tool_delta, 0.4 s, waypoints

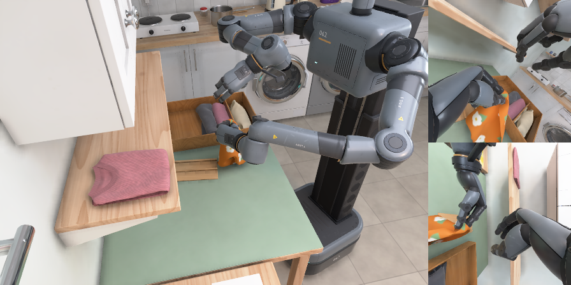R 12 539 899, -46 77 46, -70 0 -71, 24, tips 17 27 124, 25 67 125, 6 67 125, -13 40 67. L 31 644 867, 20 35 91, 98 0 -21, 0, tips 16 -42 124, 24 -54 126, 6 -50 124, -14 -43 56. Base. Camera 1699, -3 64 77, 100 5 0

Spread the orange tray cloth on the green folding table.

R496499500500504501511t500494500i500505500m500506500r500500500 L505504494502497499500t503483494i499510497m500507497r500500500 B500500500
